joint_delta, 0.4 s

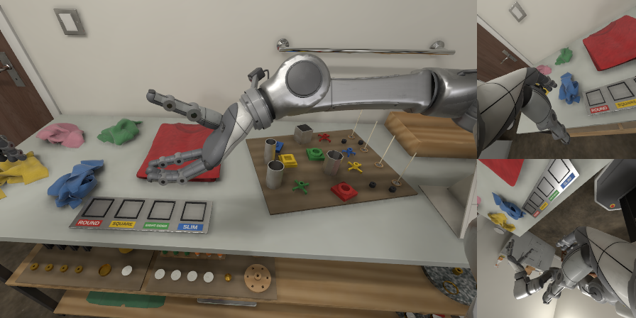R joints 80 70 -71 126 -45 26 -32, 452 29 342, 10 97 21, -14 23 -96, 104, tips 9 -10 133, 25 112 135, 7 113 135, -11 113 131. L joints 38 75 -16 131 66 -91 54, 571 359 225, 0 0 -100, -100 0 0, 104, tips 9 10 133, 25 -112 135, 7 -113 135, -11 -113 131. Torso joints 629. Base. Head -15 40. Camera 137 -21 537, 74 -20 -64, -26 -97 0

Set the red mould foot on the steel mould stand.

R521558413488828184788500t500500500i500500500m500500500r500500500 L501500500500501499500500 T499 B500500500
